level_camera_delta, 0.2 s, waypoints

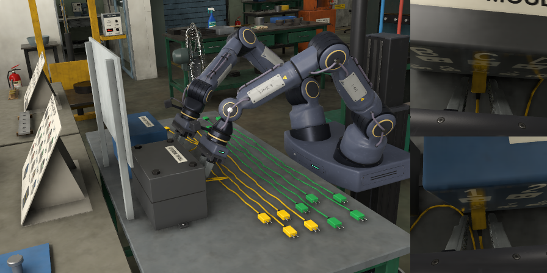R -142 547 1365, -46 87 -18, -38 -1 93, 29. L -50 547 1134, -46 87 -18, -36 0 93, 29. Camera 1456, -2 35 94, 100 6 0

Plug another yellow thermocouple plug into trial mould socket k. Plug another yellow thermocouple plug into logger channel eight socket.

R507485507500502500507 L509485502500499500507
